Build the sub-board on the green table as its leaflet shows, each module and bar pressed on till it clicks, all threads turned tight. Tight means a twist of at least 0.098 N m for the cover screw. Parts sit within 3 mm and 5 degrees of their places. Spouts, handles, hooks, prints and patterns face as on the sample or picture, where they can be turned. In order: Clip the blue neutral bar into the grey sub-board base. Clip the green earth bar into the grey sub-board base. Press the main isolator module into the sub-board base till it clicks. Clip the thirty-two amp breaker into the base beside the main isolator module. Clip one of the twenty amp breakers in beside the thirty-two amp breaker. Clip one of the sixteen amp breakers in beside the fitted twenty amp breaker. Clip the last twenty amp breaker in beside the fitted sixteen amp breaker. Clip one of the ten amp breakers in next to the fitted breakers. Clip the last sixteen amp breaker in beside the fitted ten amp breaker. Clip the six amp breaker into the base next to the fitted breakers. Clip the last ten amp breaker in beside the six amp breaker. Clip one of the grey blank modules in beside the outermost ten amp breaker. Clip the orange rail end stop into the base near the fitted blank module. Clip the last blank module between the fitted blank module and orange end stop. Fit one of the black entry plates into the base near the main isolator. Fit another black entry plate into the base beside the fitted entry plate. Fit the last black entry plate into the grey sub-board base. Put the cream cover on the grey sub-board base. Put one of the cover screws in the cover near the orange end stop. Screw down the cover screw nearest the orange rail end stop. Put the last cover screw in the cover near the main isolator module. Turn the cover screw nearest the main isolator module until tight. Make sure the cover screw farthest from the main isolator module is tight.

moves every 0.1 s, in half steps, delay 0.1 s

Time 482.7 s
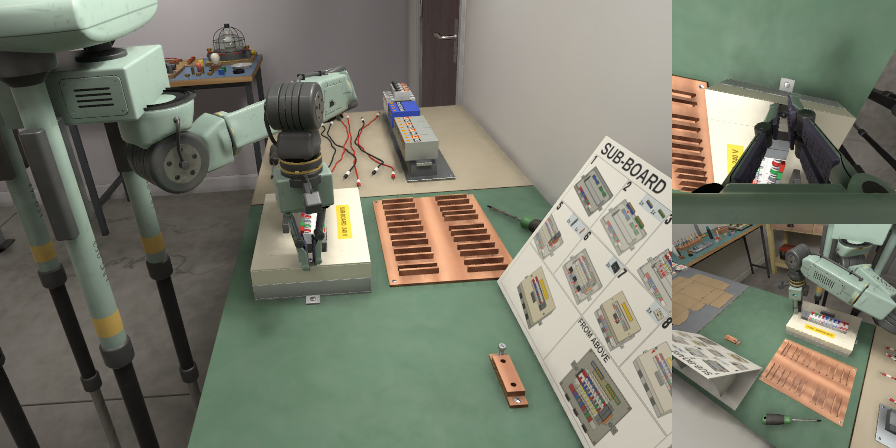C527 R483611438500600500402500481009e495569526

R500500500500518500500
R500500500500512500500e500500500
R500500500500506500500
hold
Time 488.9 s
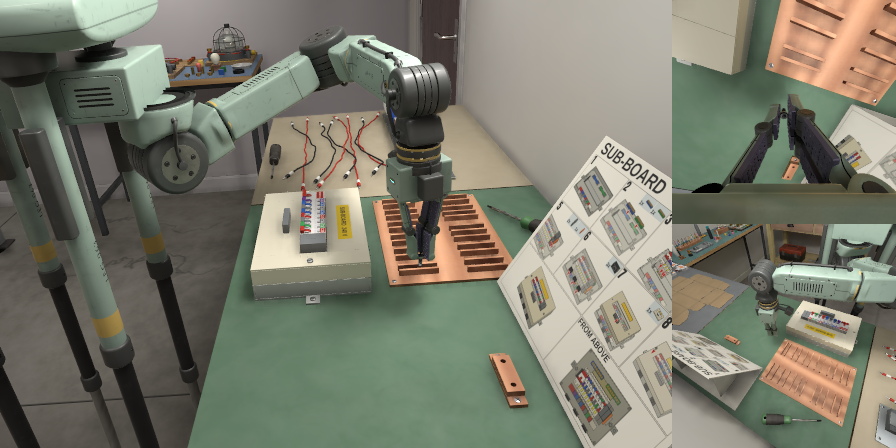C527 R523606438501600500587500549009e489548526

R435482607501394502500
R433482606500394503500e403502587
R436482603500396503500
R436484606500394503500
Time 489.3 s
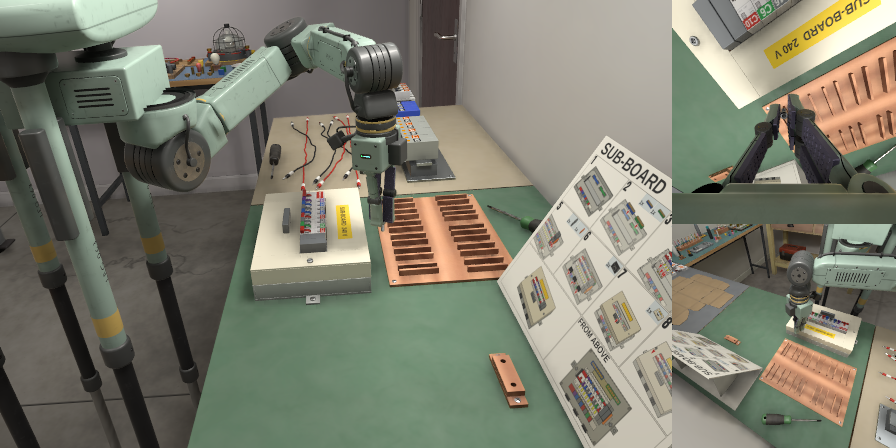C527 R509602460501600499529500596009e468547544

R436486606501396502500
R433488606501394502500e359496554
R436490606500394503500e358512544
R436492606500396503500e352512531
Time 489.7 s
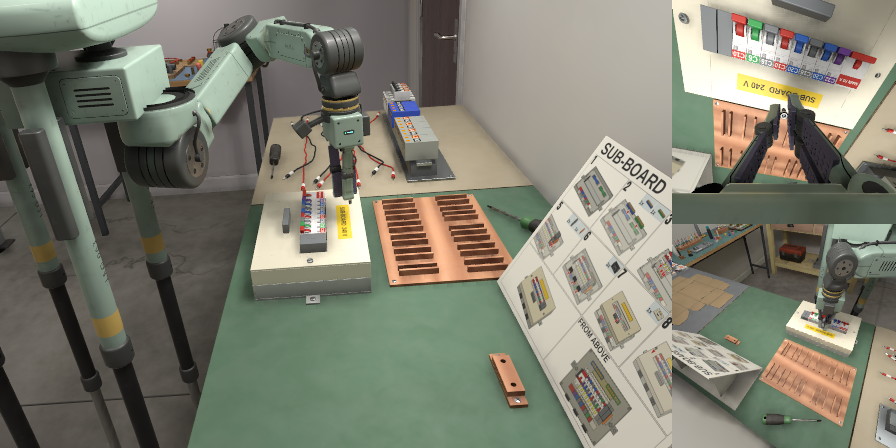C527 R496599482501600500456501590009e439546556

R438498602500398503500e347500514
R443504592501408502500e357494497
R457518569501430502500
R471530546501454502500
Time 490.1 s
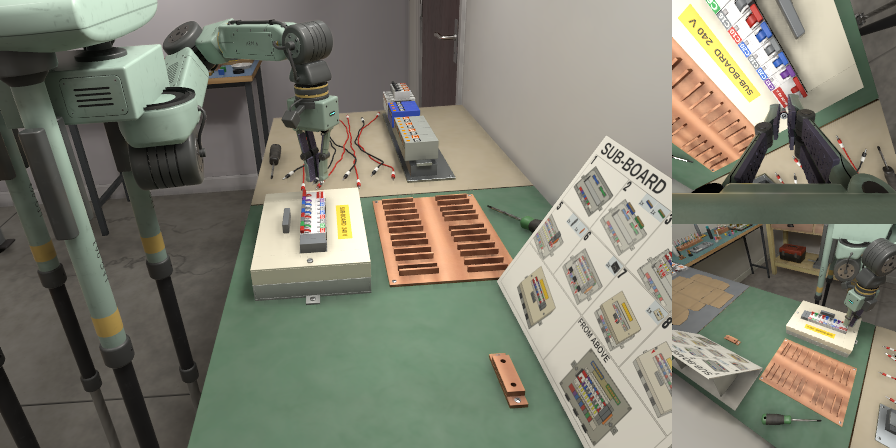C527 R484599502501600500409501541009e410547557

R487534525501476502500
R495528510
R500516500
hold
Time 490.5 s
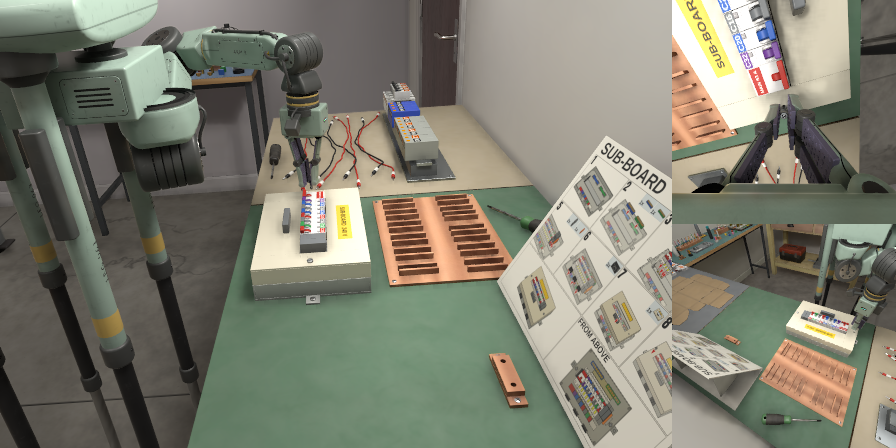C527 R481606506500600500404500527009e406549557

hold
hold
R500504500
R500508500499498498500
R500510500
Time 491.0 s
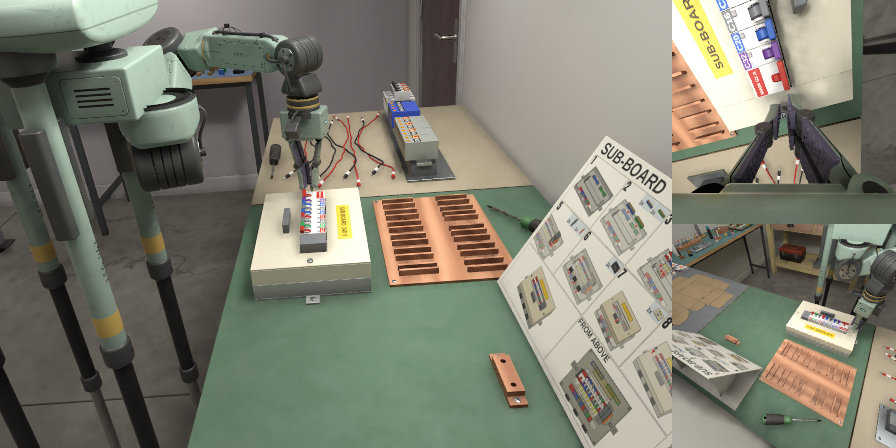C527 R481606506500600500404500527009e406549557

R500508500500498500500
hold
R500504500
hold
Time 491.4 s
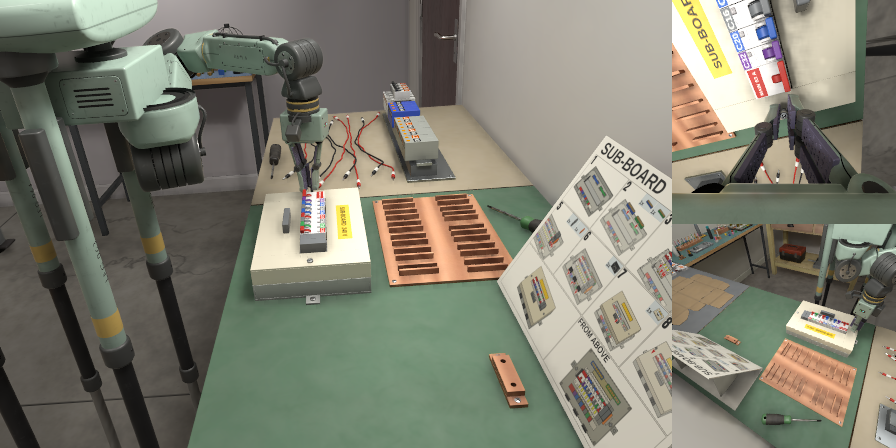C527 R481607506500600500403500526009e406549557

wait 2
R502502499
hold
R503502500
hold
R501502502
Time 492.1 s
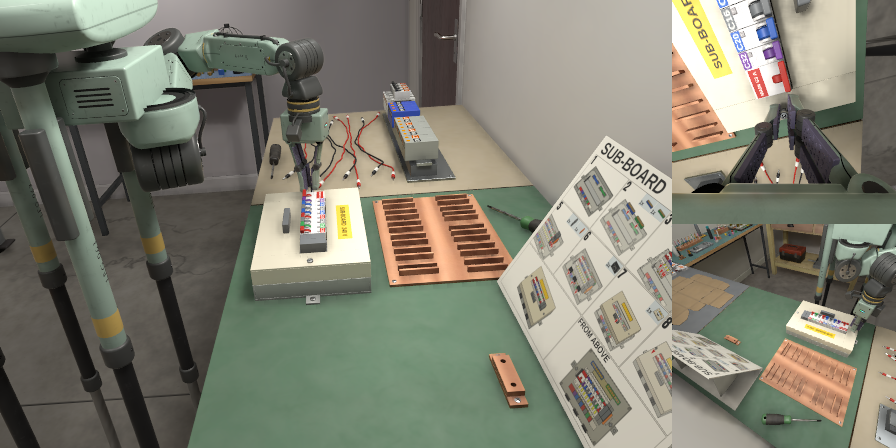C527 R481607506500600500403500526009e407549557

R500502503
R498502504
R497502503
R497500500
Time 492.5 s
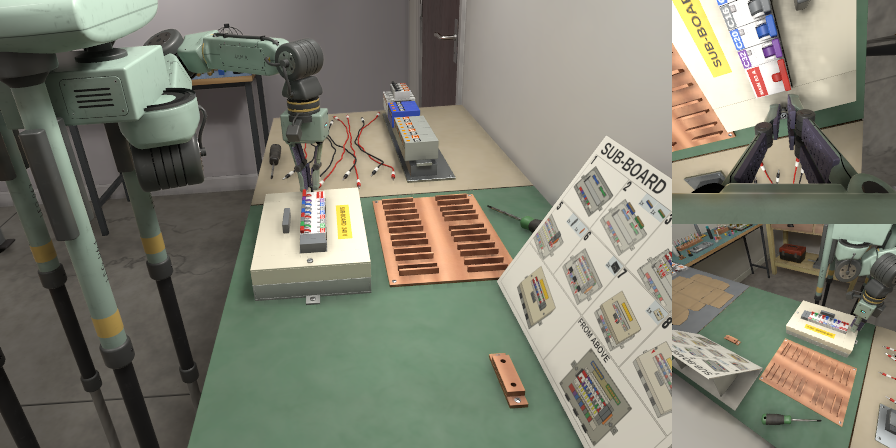C527 R481608507500600500403500526009e406550557

R497500497
R500500497
hold
R503500497
